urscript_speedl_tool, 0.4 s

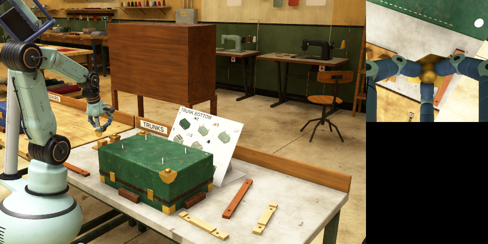R -378 544 1589, 12 96 24, -82 23 -52, 18, tips 0 -16 131, 16 9 132, -14 8 132. Base. Camera 774, 0 31 95, 100 1 0

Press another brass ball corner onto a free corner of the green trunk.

speedl(in_tool([0.145, 0.054, -0.013, -0.48, 0.26, 0.02]), a=5)
rq_move(250)
set_thumb([0.000, 0.000, 0.000])
set_index([0.000, 0.000, 0.000])
set_middle([0.000, 0.000, 0.000])
set_base([0.000, 0.000, 0.000])
